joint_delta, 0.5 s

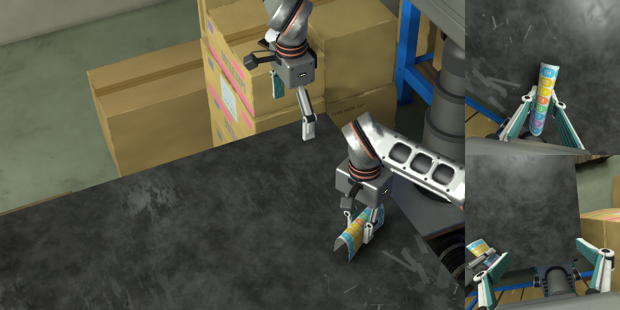R joints 99 8 -95 90 -114 104 -131, 495 22 171, 0 0 -100, 0 -100 0, 144. L joints 65 52 -78 118 107 -109 127, 454 265 28, 0 0 -100, 47 -88 0, 26. Torso joints 290. Camera 988 1147 1227, -21 -70 -69, -93 36 -8

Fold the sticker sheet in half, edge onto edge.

R500500500500500500500501 L500500500500500500500487
